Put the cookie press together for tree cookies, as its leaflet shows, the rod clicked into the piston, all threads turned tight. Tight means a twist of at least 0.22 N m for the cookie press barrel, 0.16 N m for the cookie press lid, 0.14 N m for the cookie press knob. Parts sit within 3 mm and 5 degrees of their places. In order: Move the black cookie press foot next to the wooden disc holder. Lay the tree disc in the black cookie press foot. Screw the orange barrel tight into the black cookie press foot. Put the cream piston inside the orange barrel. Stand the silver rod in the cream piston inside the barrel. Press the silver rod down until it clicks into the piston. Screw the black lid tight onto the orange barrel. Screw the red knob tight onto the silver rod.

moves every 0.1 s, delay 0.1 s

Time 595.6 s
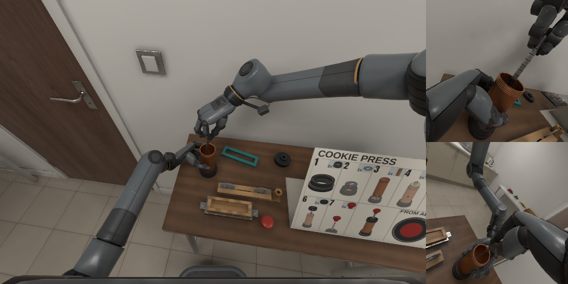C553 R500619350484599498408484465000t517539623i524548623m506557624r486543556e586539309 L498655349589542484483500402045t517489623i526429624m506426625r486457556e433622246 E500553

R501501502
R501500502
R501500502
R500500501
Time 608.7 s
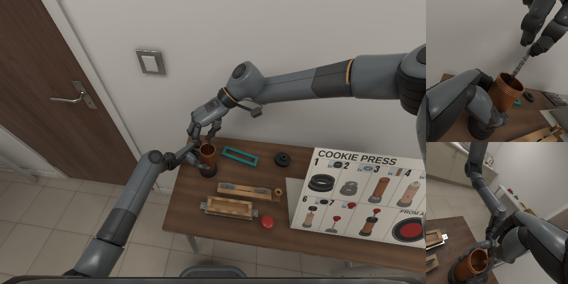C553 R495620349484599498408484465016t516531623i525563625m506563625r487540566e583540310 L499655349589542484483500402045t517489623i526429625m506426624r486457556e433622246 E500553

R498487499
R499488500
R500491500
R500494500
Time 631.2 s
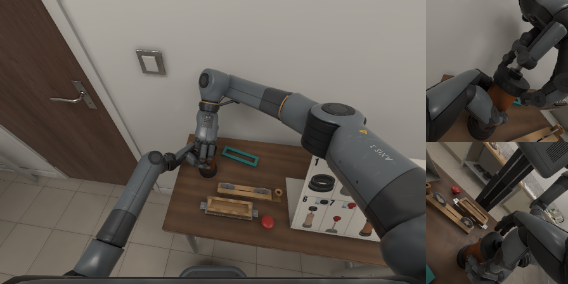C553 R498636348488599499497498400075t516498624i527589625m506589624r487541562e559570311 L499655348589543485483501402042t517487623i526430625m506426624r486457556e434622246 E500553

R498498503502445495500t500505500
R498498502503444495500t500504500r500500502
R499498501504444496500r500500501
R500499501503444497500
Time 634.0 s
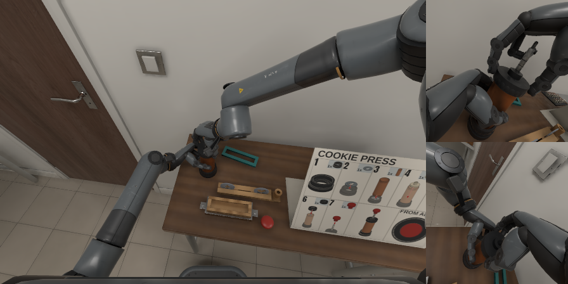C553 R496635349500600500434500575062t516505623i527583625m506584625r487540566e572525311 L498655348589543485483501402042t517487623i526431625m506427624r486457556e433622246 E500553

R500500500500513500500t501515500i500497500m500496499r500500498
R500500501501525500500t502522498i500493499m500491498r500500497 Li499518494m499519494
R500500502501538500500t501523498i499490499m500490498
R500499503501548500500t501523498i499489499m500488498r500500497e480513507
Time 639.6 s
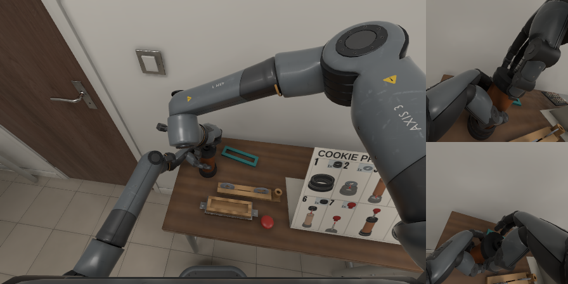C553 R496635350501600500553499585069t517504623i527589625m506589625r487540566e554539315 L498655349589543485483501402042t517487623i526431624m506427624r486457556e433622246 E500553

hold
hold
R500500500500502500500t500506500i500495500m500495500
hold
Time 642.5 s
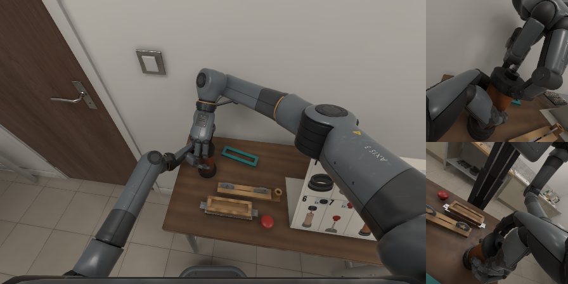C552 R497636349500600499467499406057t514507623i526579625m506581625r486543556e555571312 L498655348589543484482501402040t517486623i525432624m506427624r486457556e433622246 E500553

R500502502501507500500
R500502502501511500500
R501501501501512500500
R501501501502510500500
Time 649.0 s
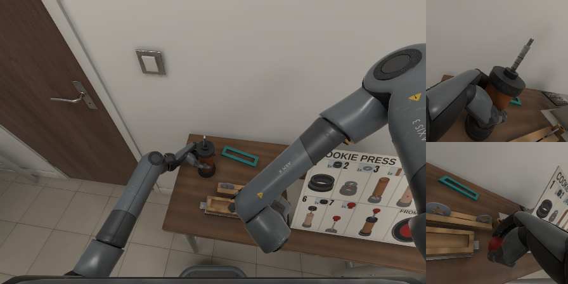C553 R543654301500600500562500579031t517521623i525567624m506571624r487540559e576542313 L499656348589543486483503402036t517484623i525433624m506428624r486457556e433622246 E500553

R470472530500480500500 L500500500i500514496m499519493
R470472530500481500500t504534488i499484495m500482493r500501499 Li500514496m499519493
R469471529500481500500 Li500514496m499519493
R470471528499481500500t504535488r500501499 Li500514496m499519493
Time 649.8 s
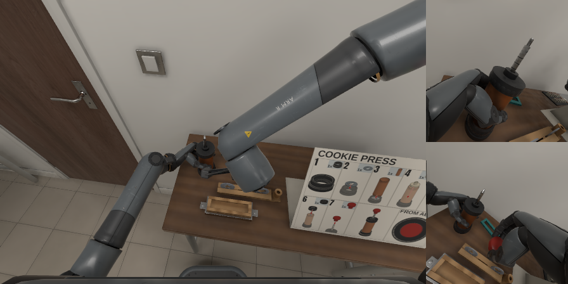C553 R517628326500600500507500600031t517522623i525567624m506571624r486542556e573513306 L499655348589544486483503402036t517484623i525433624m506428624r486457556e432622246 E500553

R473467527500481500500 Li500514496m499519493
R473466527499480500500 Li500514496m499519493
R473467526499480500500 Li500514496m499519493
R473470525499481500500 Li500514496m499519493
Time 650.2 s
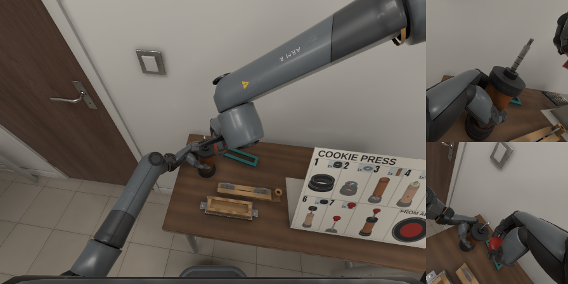C553 R505613338500600500477500597030t517522623i525567624m506571624r486543556e574504300 L499655348589544486483503402036t517484623i525433624m506428624r486457556e432622246 E500553

R476482522500483500500 Li500514496m499519493
R482495518500486500500 Li500514496m499519493
R491508509500490500500 Li500514496m499519493
R498513503500493500500 Li500514496m499519493
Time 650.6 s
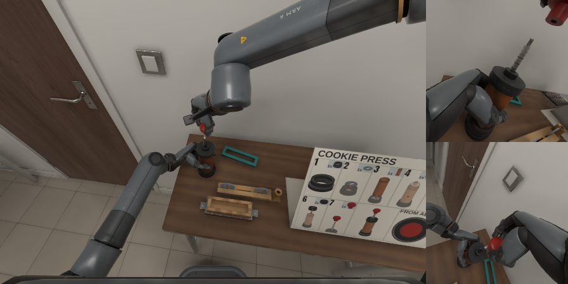C553 R495604348500600500454500589030t517522623i525567624m506571624r486543556e574504301 L499655348589544486483503402036t517484623i525433624m506428624r486457556e432622246 E500553

R501509500 Li500514496m499519493
R500503499 Li500514496m499519493
Li500514496m499519493
Li500514496m499519493
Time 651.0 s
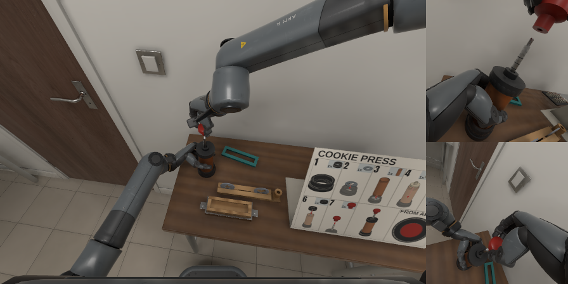C553 R494608349500600500448500586030t517522623i525567624m506571624r486543556e573507302 L499655348589544486483503402036t517484623i525433624m506428624r486457556e432622245 E500553

Li500514496m499519493
R500501501 Li500514496m499519493
R500502501 Li500514496m499519493
R499504501 Li500514496m499519493
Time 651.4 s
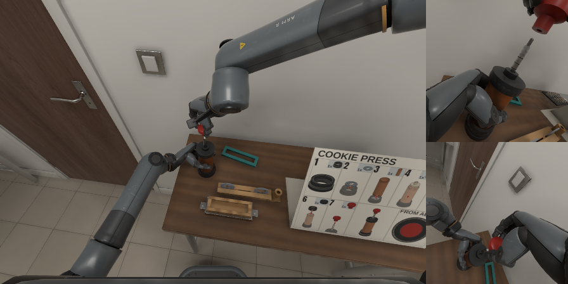C553 R494608349500600501448500586030t517522623i525567624m506571624r486543556e573507302 L499655348589544486483503402036t517484623i525433624m506428624r486457556e432622246 E500553

R499506501 Li500514496m499519493
R499507501 Li500514496m499519493
R500508500 Li500514496m499519493
R500508500 Li500514496m499519493
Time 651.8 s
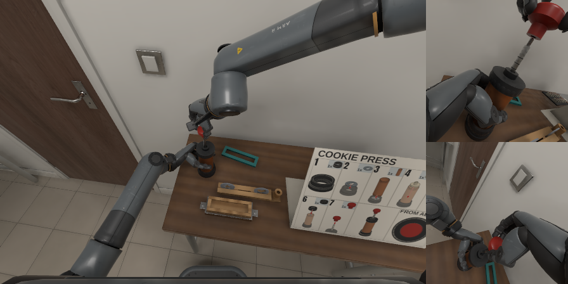C553 R494611349500600500448500586030t517522623i525567624m506571624r486543556e572508303 L499655348589544486483503402036t517484623i525433624m506428624r486457556e432622246 E500553

R500507500 Li500514496m499519493
R500505500 Li500514496m499519493
R500503500 Li500514496m499519493
Li500514496m499519493
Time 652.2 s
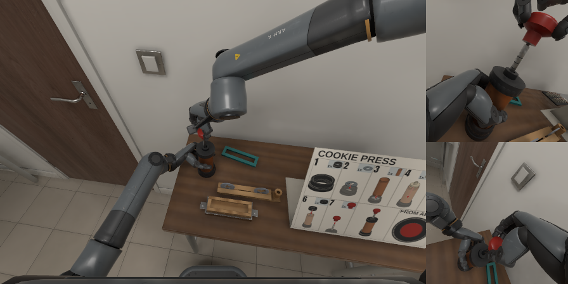C553 R493613349500600501448499586030t517522623i525567624m506571624r486543556e571510305 L499656348589544486483503402036t517484623i525433624m506428624r486457556e432622246 E500553

R501503500 Li500514496m499519493
Li500514496m499519493
Li500514496m499519493
R501503500500502500500 Li500514496m499519493
R500504501500513500500 Li500514496m499519493
R500504502500527500500 Li500514496m499519493
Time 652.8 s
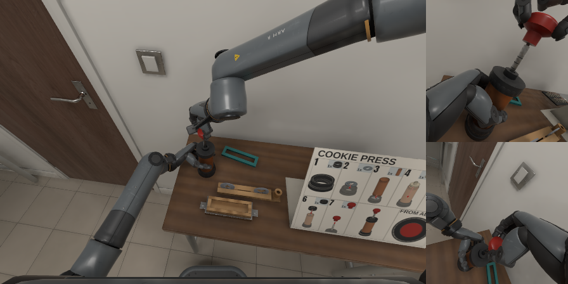C553 R493613349500600501451499587031t517522623i525566624m506571624r486543556e571510305 L499655348589544486483503402036t517484623i525433624m506428624r486457556e432622246 E500553

R500504502500541500500e468500505 Li500514496m499519493
R500504503501550500500e459503506 Li500514496m499519493
R501504503501554499500e457509507 Lt502465491i500514496m499519493
R502504503501555499500e459515507 Li500514496m499519493
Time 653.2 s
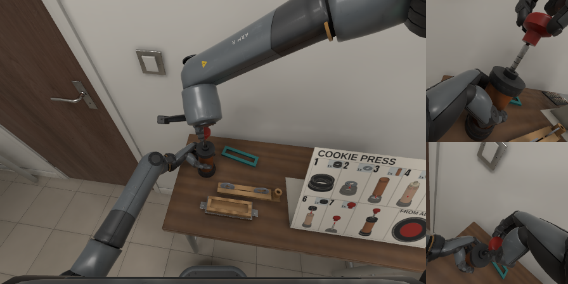C553 R493614350499600500512500599031t516522623i525566624m506571624r486543556e560510306 L499656348589544486483503402036t517484623i525433624m506428624r486457556e432622246 E500553

R502504502501555499500e462520506 L500500500500500500500i500514496m499519493
R502504501501554499500 Li500514496m499519493
R502504501501554500500 Lt502465490i500514496m499519492
R503503501500555500500 Li500514496m499519492
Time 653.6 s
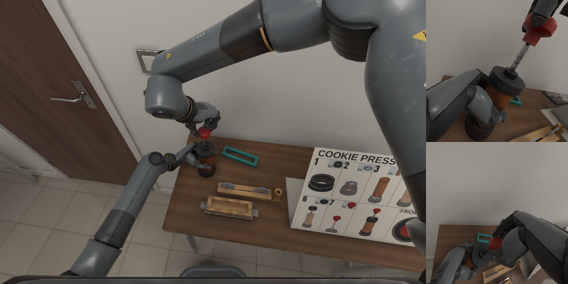C553 R494614351500600500581500559030t516522623i525566624m506571624r486543556e544517309 L499655348589544486483503402036t517484623i525433624m506428624r486457556e432622246 E500553

R503503500500555500500t506535488i499484495m500481493 Li500514496m499519493
R502503499500555499500 Li500514496m499519493
R502503499500555499500 Li500514496m499519493
R502503499501554500500 Li500514496m499519493
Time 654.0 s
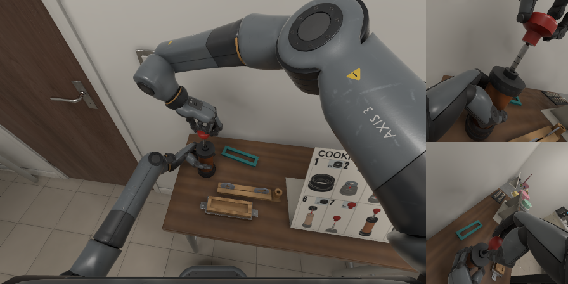C553 R495614352500600500598500480031t517522623i525567624m506571624r486543556e536530311 L499655348589544486483503402036t517484623i525433624m506428624r486457556e432622246 E500553

R502503498501554500500 Li500514496m499519493
R502503497500554500500 Li500514496m499519493
R501503497500554500500 Li500514496m499519492
R501503498500555500500 Li500514496m499519492
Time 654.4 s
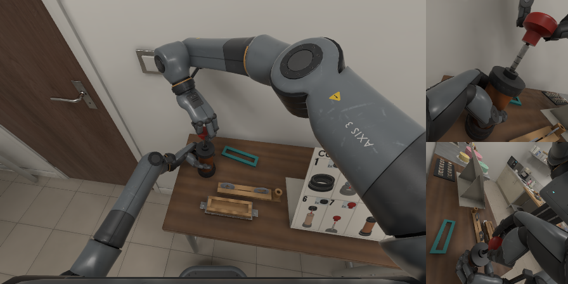C553 R496614351500600500553500415031t518522623i525567624m506571624r486543556e537543313 L499655348589544486483503402036t517484623i525433624m506428624r486457556e432622246 E500553

R501503498501554500500 Li500514496m499519492
R500504497501554500500e547498505 Li500514496m499519493
R499504496500555501500 Li500514496m499519493
R499504497500556501500 Li500514496m499519492
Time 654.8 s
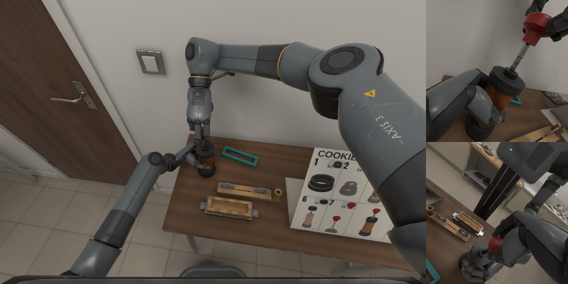C553 R496615350501600500475501403031t518522623i525567624m506571624r486543556e553546316 L498656348589544485483503402036t517484623i525433624m506428624r486457556e432622246 E500553

R498504497500554500500 Li500514496m499519492
R497504497500554500500 Lt503465490i500514496m499519492
R497504497500555500500 Li500513496m499519493
R497504498500551501500e536480485 Li500513496m499519493
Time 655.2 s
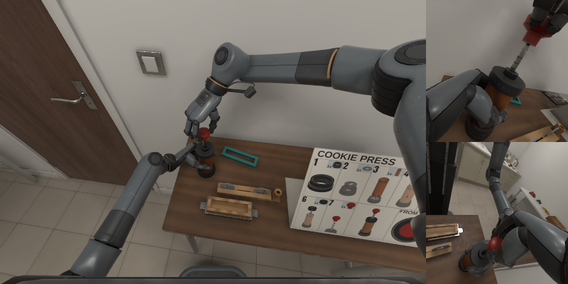C553 R495615349501600500412501452031t518522623i525567624m506570624r486543556e576542313 L498656348589544486483503402036t517484623i525433624m506428624r486457556e432622246 E500553

R498504498500532501500e520486490 Li500513496m499519492
R499504499500512501500e507495496 Li500513496m499519492
Re502500499 Li500513496m499519492
Li500513496m499519492
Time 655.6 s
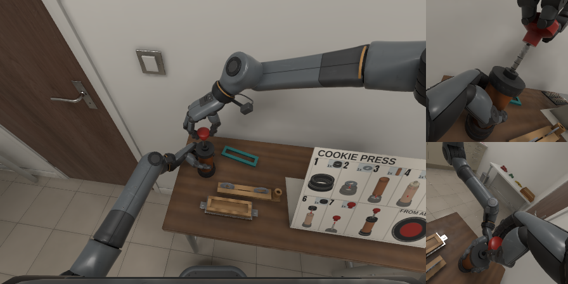C553 R495614349499600501401500489031t518522623i525567624m506570624r486543556e586536309 L498655348589544486482503402036t517484623i525434624m506428624r486457556e432622246 E500553

Rt503535487m500482493 Li500513496m499519492
Rt502527492i499488496m500486495 Li500513496m499519492
R499502501499499500500t500510498i500496499m500495499 Li500513496m499519492
R497501503499497500500t500499500i500501500m500501500 Li500513496m499519492
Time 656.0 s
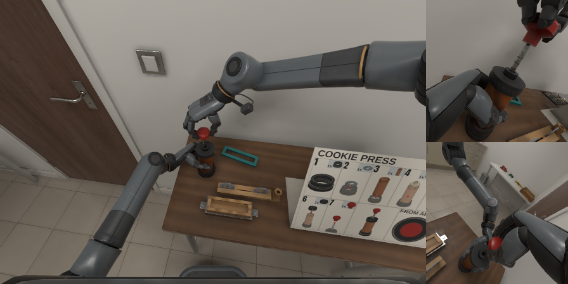C553 R495614349499600500401499489031t518521623i525567624m506570624r486543556e586536309 L498655348589544486483503402036t517484623i525434624m506428624r486457556e432622246 E500553

R497500503500495500500t500499500i500501500 Li500513496m499519492
R499500501500492500500t500499500i500502500m500502500 Li500513496m499519492
R501501500500481500500t500499500i500503500m500503500 Li500513496m499519492
R501501500500468500500t500496500i501507500m500506500r500499502 Li500513496m499519492
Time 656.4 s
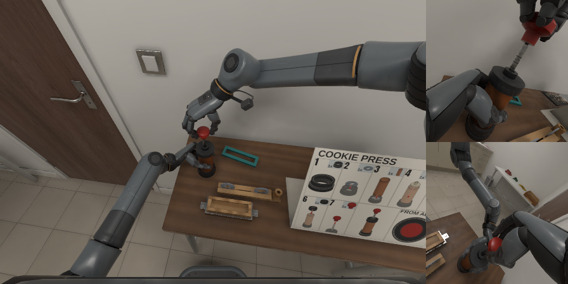C553 R495614350500600500402500479036t518518624i525568624m506572624r486543556e584537309 L499655348589544486483503402036t517484623i525433624m506428624r486457556e432622246 E500553

R501500501500455500500t499497500i501507500m500504500r500498505 Li500514496m499519492
R501499501499446500500t498499500m500502500r500497506 Lt502465490i500513496m499519492
R500499501499443500500t498501500r500498507 Li500513496m499519492
R500499501499442500500t499502500r500499505 Li500513496m499519493
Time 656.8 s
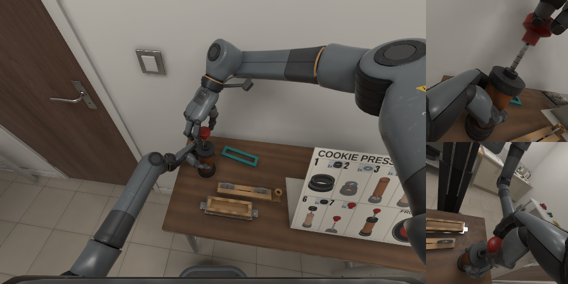C553 R495614350500600500439500421045t517515624i526576624m506577624r487541562e570543314 L499655348589544486483503402036t517484623i525433624m506428624r486457556e432622245 E500553

R501499501499441500500t500502500r500500504 Li500513496m499519493
R501498501499442500500 Li500513496m499519492
R501498500500442499500 Li500513496m499519492
R501499501500442499500 Li500513496m499519492
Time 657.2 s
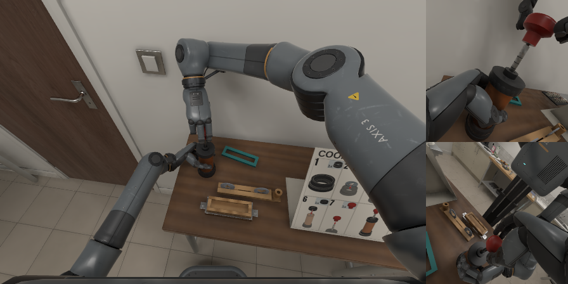C553 R495614350499600500521500402043t517517624i526576624m506577624r487540566e547546315 L499655348589544486483503402036t517484623i525433624m506428624r486457556e432622245 E500553

R500499501500442499500 Li500513496m499519492
R500499501500442500500e486471495 Li500513496m499519492
R501499502500442500500 Li500513496m499519492
R502499501500442499500 Li500513496m499519492
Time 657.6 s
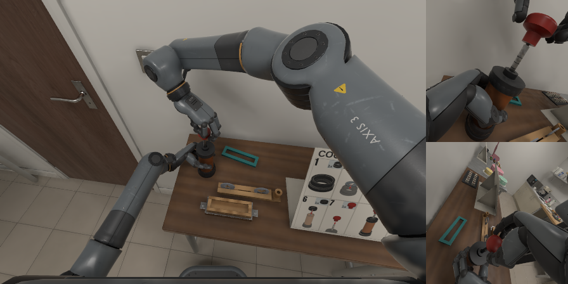C553 R495614350499600500589501454043t517517624i526576624m506577624r487540566e537538312 L499656348589544486483503402036t517484623i525433624m506428624r486457556e432622245 E500553

R501499501499443499500 Li500513496m499519492
R500499501499442500500 Lt501465490i500513496m499519492
R499499501499443500500 Li500513496m499519492
R499500500500443500500e524469493 Li500513496m499519492
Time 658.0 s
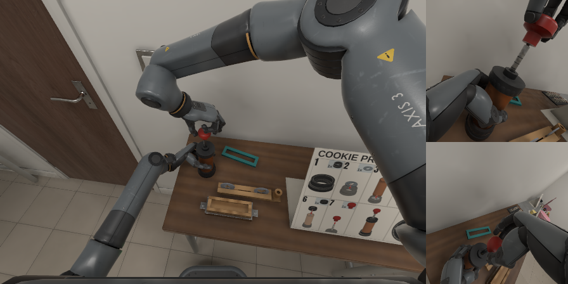C553 R495614351500600500592500539043t517517624i526576624m506577624r487540567e541524310 L499656348589544486483503402036t517484623i525433624m506428624r486457556e432622246 E500553

R499500500499443500500 Li500513496m499519492
R499500499499443500500 Li500513496m499519492
R499500499499443500500 Li500513496m499519492
R500501499499445500500 Li500513496m499519492
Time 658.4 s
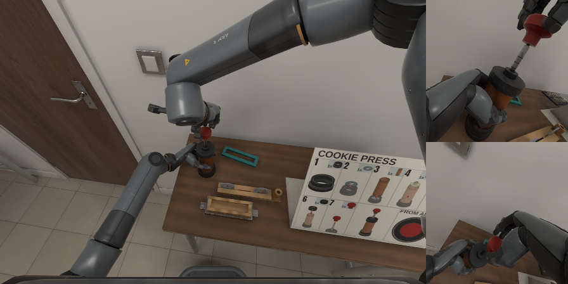C553 R495614350500600500529500596043t517517624i526576624m506577624r487540567e553513308 L499656348589544486483503402036t517484623i525433624m506428624r486457556e432622246 E500553

R500501499499449500500e539496493 Li500513496m499519492
R500501499498454500500e531498493 Li500513496m499519492
R499500499498464501500e521499495 Li500513496m499519492
R499500501499481501500 Li500513496m499519492
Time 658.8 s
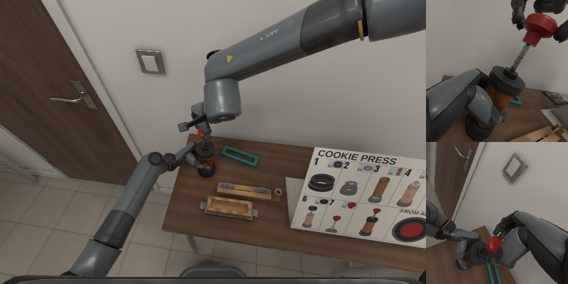C553 R494613350501600500457500590043t517517624i526576624m506577624r487540567e569510305 L498655348589544486483503402036t517484623i525433624m506428624r486457556e431622246 E500553

Li500513496m499519492
Li500513496m499519492
Li500513496m499519492
Li500513496m499519492
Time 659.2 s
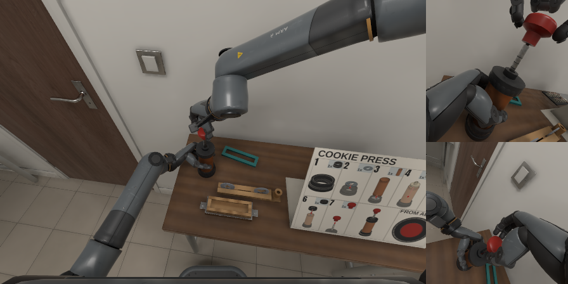C553 R494613350500600500448500585043t517517624i526576624m506577624r487540567e572510304 L499655348589544486483503402036t517484623i525433624m506428624r486457556e432622246 E500553

Rt500504500i500496500m500496500 Li500513496m499519492
R500500500500502500500t500505500m500495500 Li500513496m499519492
R500500500500503500500t500505500i500496500m500495500 Li500513496m499519492
R500500500500503500500t500499500i500496500m500495500 Li500513496m499519492
R500500500501503500500i500496500m500501500 Li500513496m499519492
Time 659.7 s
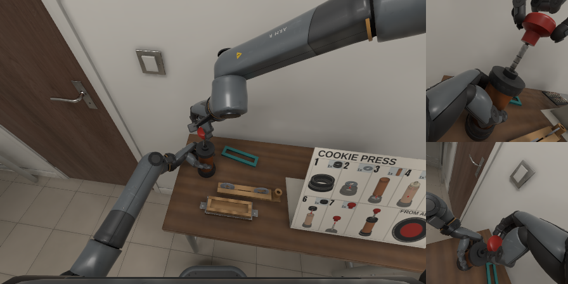C553 R494613350500600500450500587037t517519624i526572624m506573625r487540567e571510304 L499655348589544486483503402036t517484623i525433624m506428624r486457556e432622246 E500553

R500500500501503500500t500505499i500499500m500499499 Li500513496m499519492
R500500500500503500500t502521496i500495499m500492498r500500498 Li500513496m499519492
R500501501500505500500t503534490i499488497m500485495r500500497 Li500513496m499519492
R500501501500511500500t504533490i499486496m500485495 Li500513496m499519492
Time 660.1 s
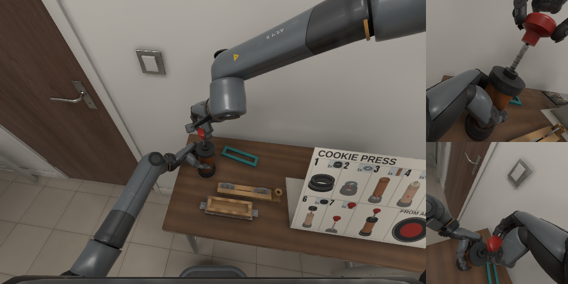C553 R494613350500600500454500589035t516520623i526571625m506572624r487540566e570509304 L499655348589544486483503402036t517484623i525433624m506428624r486457556e432622246 E500553

R500502501500523500500t504534488i499484495m500483493r500500497 Li500513496m499519492
R501503501501536500500t504535487i499483495m500482493r500500497 Li500513496m499519492
R501504502501548500500r500500497e462504506 Li500513496m499519492
R501504502501555500500t505535487r500500497e456509507 Li500513496m499520492
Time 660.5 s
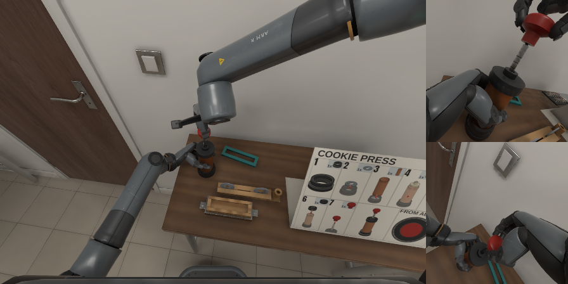C553 R494614350500600500486500599032t516522623i526570624m506571624r487540562e564509306 L498655348589544486483503402036t517483623i525433624m506428624r486457556e431622246 E500553

R501504501501557499500 Li500514496m499520492
R502504500501558499500r500501497 Li500514496m499520492
R502504500501558499500 Li500514496m499520492
R502504500501557499500 Li500513496m499520492
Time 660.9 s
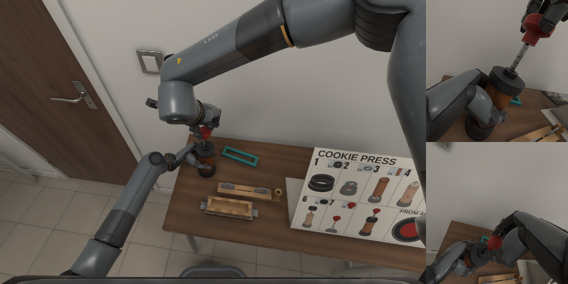C553 R495614351499600500564500577032t516522623i526570624m506571624r487541559e548515309 L499656348589544485482503402036t517483623i525433624m506428624r486457556e432622246 E500553

R501504500500558500500r500501499 Li500513496m499520492
R501504499500558500500 Li500513496m499520492
R501504498500557499500 Li500513496m499520492
R500503498500558499500 Li500513496m499520492
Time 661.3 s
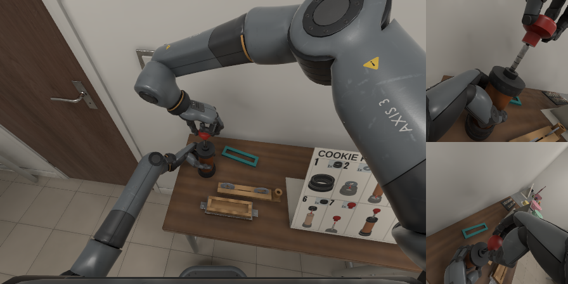C553 R495614351499600500600501501032t516522623i526570624m506571624r487542557e538528311 L499656348589544486482503402036t517484623i525433624m506428624r486457556e432622246 E500553

R500503499500557500500 Li500513496m499520492
R500503499501557500500 Li500513496m499520492
R500504499501558500500 Li500513496m499519492
R500504499500557500500 Li500513496m499519492
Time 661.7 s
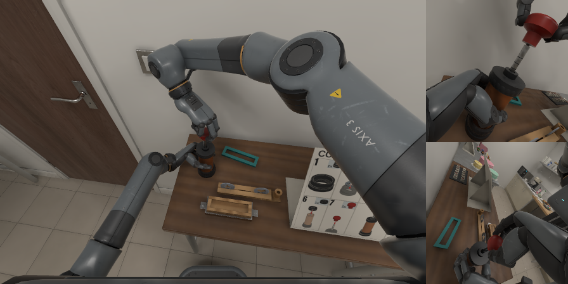C553 R495614350500600500566500424032t516522623i526570624m506571624r487542557e537542313 L499656348589544486483503402036t517484623i525433624m506428624r486457556e432622246 E500553

R500504499500557500500e536508506 Li500513496m499520492
R499504499500557500500e545500506 Li500513496m499520492
R499504498500557500500 Li500513496m499519492
R499504498501558501500 Li500513497m499519493
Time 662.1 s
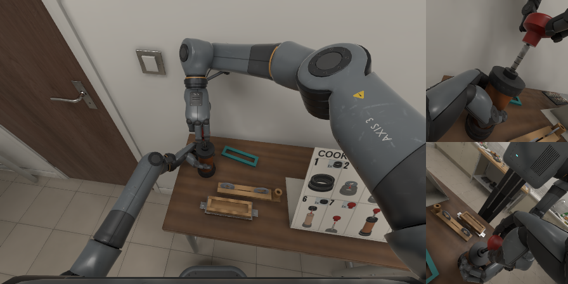C553 R495614350501600500486500401032t516522623i526570624m506571624r487542557e551545315 L498655348589544486483503402036t517484623i525433624m506428624r486457556e432622246 E500553

R498505499501558501500 Li500513497m499519493
R498505499500558501500 Li500513496m499520492
R498505499500558500500 Li500513496m499520492
R498505499500549501500 Li500513496m499520492
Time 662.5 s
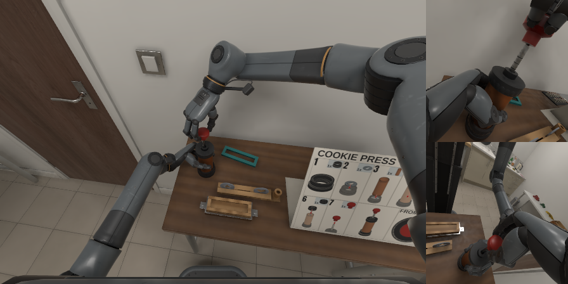C552 R495614350501600501416501446032t516522623i526570624m506571624r487542557e576542313 L498655348589544486483503402036t517484623i525433624m506428624r486457556e431622246 E500553

R498505499499527501500 Li500513496m499519492
R499505500499509501500 Li500513496m499519492
L502501501i500513496m499519492
Li500513496m499520492
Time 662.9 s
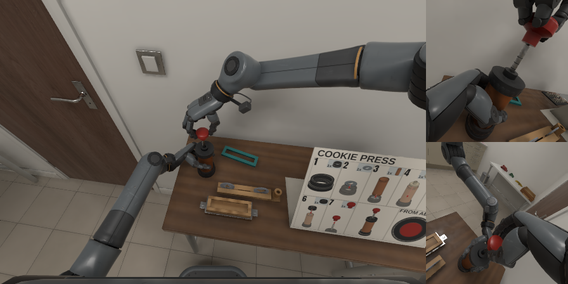C552 R494614350500600500401500489032t516522623i526570624m506571624r487542557e585537309 L498655348589544486483503402036t517484623i525434624m506428624r486457556e431622246 E500553

R500505499 Li500513497m499519493
R500504499t503522495i499490498m500490497 Li500512497m499519493
R499501500500498500500t500504500i500498500m500498500 Li500513497m499519493
R499500500500496500500t500499500i500501500m500501500 Li500513496m499519492
R499500500499495501500t500499500i500502500m500502500 Li500513496m499519492
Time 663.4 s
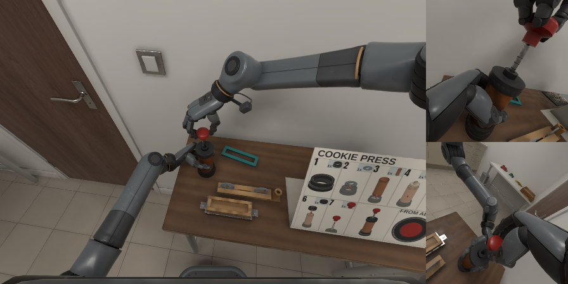C553 R495614350500600500401500488034t516520623i526570624m506571624r487542557e585536309 L498655348589544486483503402036t517484623i525433624m506428624r486457556e432622246 E500553

R500500500499489501500i500503500m500502500 Li500513496m499519492
R501500500500477500500t500499499i500503500m500503500e484506507 Li500513496m499519492
R501500501500464500500t500497499i500504500m500504500r500499503 Li500513496m499519492
R500499501500452500500t500498500m500503500r500499505 Li500513496m499519492
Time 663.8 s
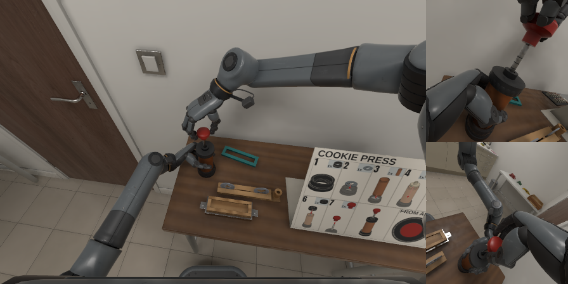C553 R495614350500600500405500469039t516517623i526573624m506573624r487542557e581538311 L498655348589544486483503402036t517484623i525434624m506428624r486457556e431622246 E500553

R500499501500445501500r500498506 Lt502465490i500513496m499519492
R501500501499442500500t500501500r500499506 Li500513496m499519492
R501499501499441500500t500502500r500500505 Li500513496m499519492
R501499501499441500500r500500503 Li500513496m499519492
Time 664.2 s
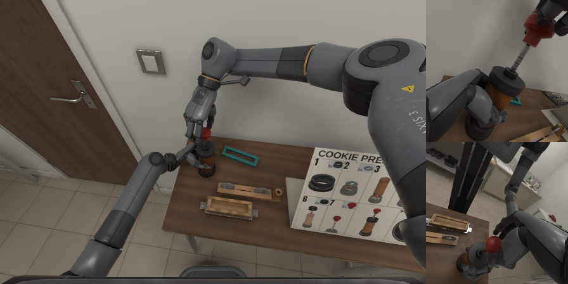C553 R495614349499600500454500411044t516515623i526576624m506576624r487540563e562544315 L499655348589544486483503402036t517484623i525434624m506428624r486457556e432622245 E500553

R501499502500443499500 Li500513496m499519492
R501499502500443499500 Li500513496m499519492
R501499501500442499500 Li500513496m499519492
R501499501500442499500e480476494 Li500513496m499519492
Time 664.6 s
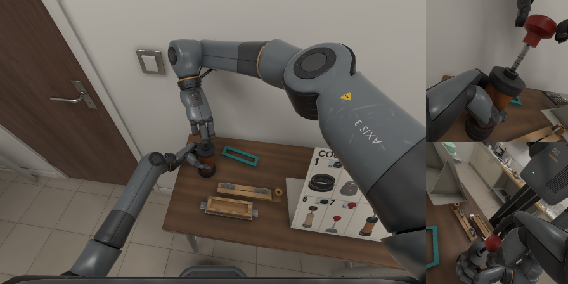C553 R495614350499600500538500408043t516517623i526576624m506576624r487540566e541545314 L499655348589544486483503402036t517484623i525434624m506428624r486457556e432622245 E500553

R501500502500442500500 Li500513496m499519492
R501500502500442500500 Li500513496m499519492
R501499501500443499500 Li500513496m499519492
R500499501499442499500 Li500513496m499519492
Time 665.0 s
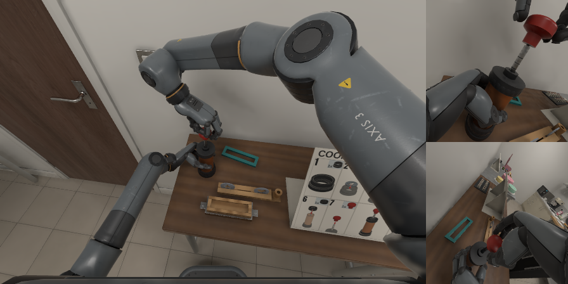C553 R495614350499600500595501470043t516517623i526576624m506576624r487540566e537533312 L499655348589544486483503402036t517484623i525434624m506428624r486457556e432622246 E500553

R500500501499443500500e515466494 Li500513496m499519492
R500500501499444500500 Li500513496m499519492
R499499501499443500500 Li500513496m499519492
R499500500499442500500 Li500513496m499519492
